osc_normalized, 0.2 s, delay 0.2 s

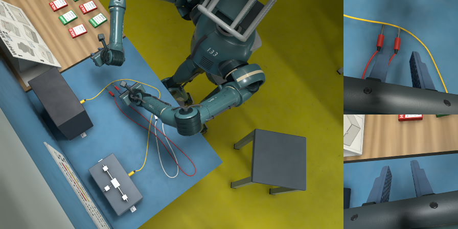R 520 -245 960, 24 -66 -71, -94 -34 -1, 32. L 466 -55 887, 21 -67 -71, -95 -31 1, 32. Base. Camera 613 500 2227, -22 -25 -94, -90 41 10

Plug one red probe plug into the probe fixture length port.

[0.000, 0.000, 0.000, 0.000, 0.000, 0.000, 0.42, 0.048, -0.098, -0.129, 0.000, 0.000, 0.028, 0.43, 0.000, 0.000, 0.000]
